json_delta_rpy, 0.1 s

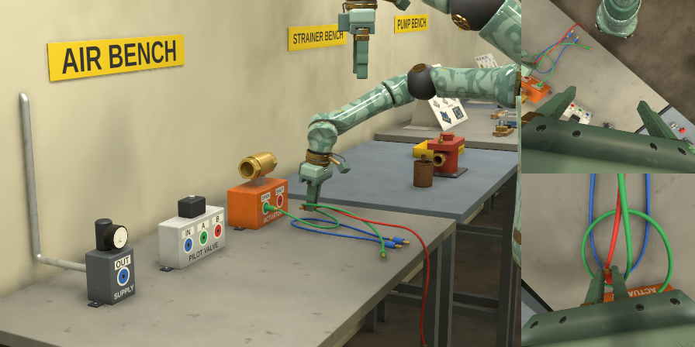R 576 -431 908, 14 -9 -99, 43 90 -2, 14. L 482 -4 1304, 0 0 -100, 0 100 0, 110. Base. Camera 584 1553 1434, 6 -97 -22, -100 -6 -1

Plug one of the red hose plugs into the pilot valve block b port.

{"right": {"position": {"x": -6.5, "y": 3.0, "z": -2.0}, "rotation": {"roll": 1.0, "pitch": 2.5, "yaw": 0.0}, "grip": 0.00}}
